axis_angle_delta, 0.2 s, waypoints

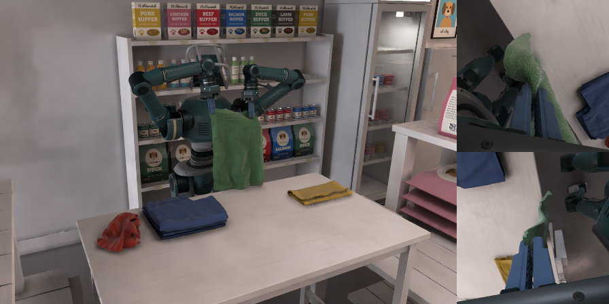R 275 -81 1295, 14 7 -99, -99 0 -14, 4. L 278 122 1258, 15 -4 -99, 71 -70 13, 6. Base. Camera 1919 -830 1723, -84 43 -33, 45 89 1

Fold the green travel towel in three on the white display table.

right position: 0.0 0.0 0.0; rotation: -0.97 0.25 -0.01 0.1; gripper: 0.6
left position: 0.0 0.0 0.0; gripper: 0.7
base: 0.0 0.0 0.0
